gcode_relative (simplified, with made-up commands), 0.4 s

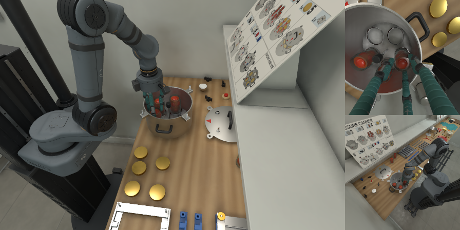R 289 296 114, 0 -1 -100, 32 -95 1, 51. Base. Camera 597 -248 712, -27 65 -72, 94 34 -4

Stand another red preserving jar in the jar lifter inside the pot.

G91 G1 X0.3 Y-0.3 Z-8.0 A0.0 B0.0 C0.0 S40.7
